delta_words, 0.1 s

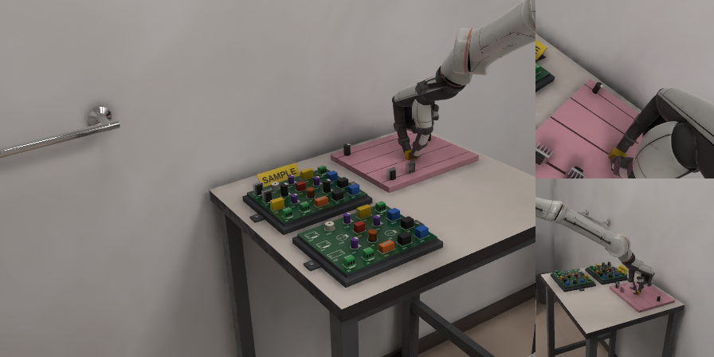R 281 614 1354, -3 100 4, -49 -5 87, 0, tips 21 53 176, 23 81 178, 9 62 98, -14 57 87, -30 57 79. Base. Camera 654, -4 44 90, 100 8 0

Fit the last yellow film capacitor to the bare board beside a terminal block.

R up 1t502516494i503483494m500500496r500501496l500501497 B500500500
